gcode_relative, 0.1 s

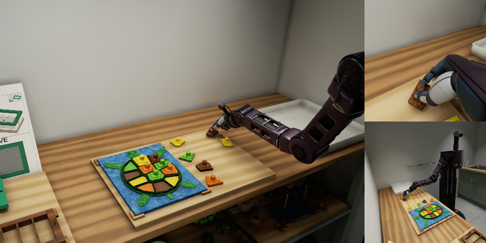R 147 -723 50, 54 -41 -74, -61 -79 0, 4, tips 13 26 105, 14 50 106, 6 36 58, -8 34 51, -18 34 46. Base. Camera 685 374 679, -31 -84 -45, -94 33 4

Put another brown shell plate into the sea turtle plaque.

G91 G1 X-0.1 Y-0.1 Z-1.1 A0.0 B-0.1 C4.5 S0.0
